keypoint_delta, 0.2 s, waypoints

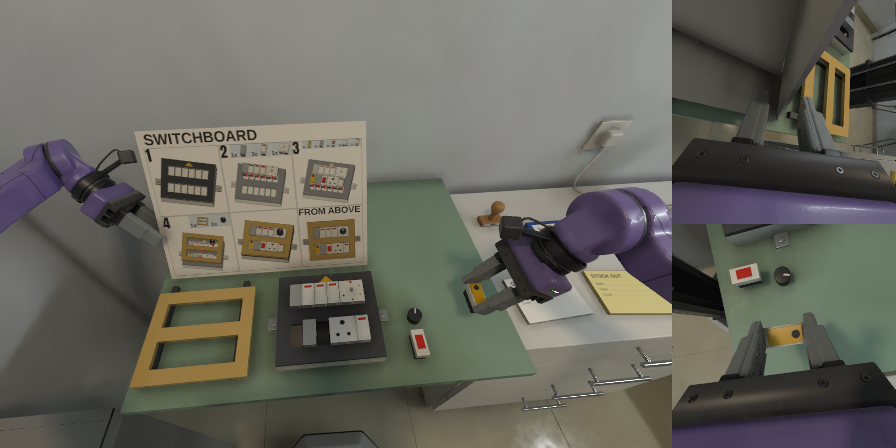R 241 454 238, -50 87 -2, -5 0 100, 44. L -356 460 373, 73 62 -29, 7 -50 -87, 35. Base. Camera 553, 0 76 66, 100 0 0

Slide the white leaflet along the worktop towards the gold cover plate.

R443493493499499508499499488 L470488463495514507494508511 B500500500
